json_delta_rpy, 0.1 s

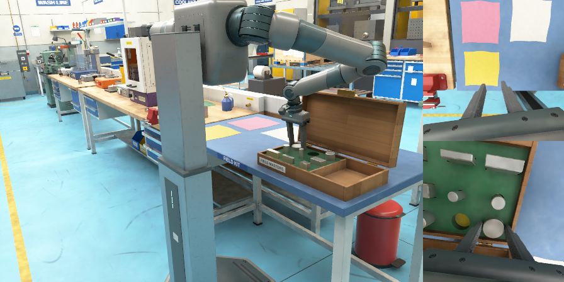R 413 -98 58, 15 1 -99, 0 100 1, 61. L 360 440 368, 0 0 -100, 15 -99 0, 41. Base. Camera -699 -1171 566, 50 82 -30, 84 -53 -5

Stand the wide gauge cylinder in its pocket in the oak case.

{"right": {"position": {"x": -0.3, "y": -0.2, "z": 2.2}}}
